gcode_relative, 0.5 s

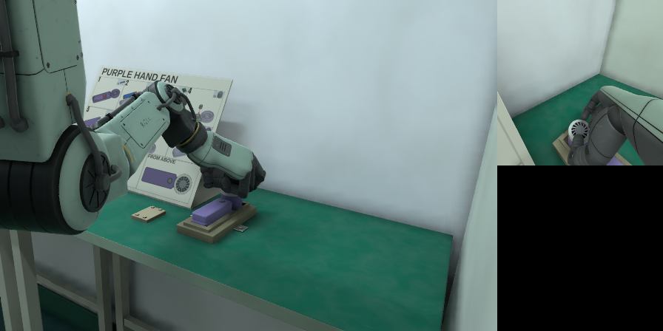R 569 125 63, 42 23 -88, 48 -88 0, 19, tips 21 30 130, 22 84 131, 8 52 89, -13 48 80. Camera -90 -336 368, 80 52 -30, 55 -83 5

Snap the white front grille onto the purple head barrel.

G91 G1 X0.3 Y0.7 Z54.3 A0.0 B0.0 C0.0 S31.5
M100 (thumb) 5.8 3.0 -3.0
M100 (index) 1.8 -5.8 -3.0
